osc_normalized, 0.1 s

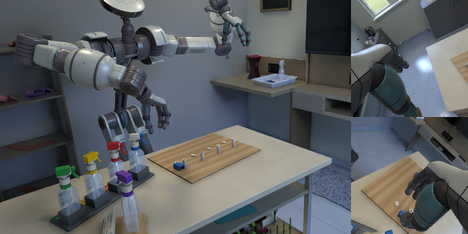R 631 -290 208, 0 0 -100, -14 99 0, 46, tips 22 26 153, 34 93 154, 9 92 154. L 543 365 467, 0 0 -100, -100 0 0, 119, tips 21 14 152, 30 -130 154, 6 -130 154. Base. Camera 1637 -1059 656, -72 63 -31, 68 73 -9

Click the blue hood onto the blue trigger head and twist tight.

[0.086, 0.084, -0.119, 0.003, 0.001, -0.021, 0.28, 0.000, 0.037, -0.004, 0.001, -0.012, 0.000, 0.001, -0.012, 0.002, 0.000, 0.000, 0.000, 0.000, 0.000, 0.000, -1.00, 0.000, 0.000, 0.000, 0.000, 0.000, 0.000, 0.000, 0.000, 0.000, 0.000, 0.000, 0.000]
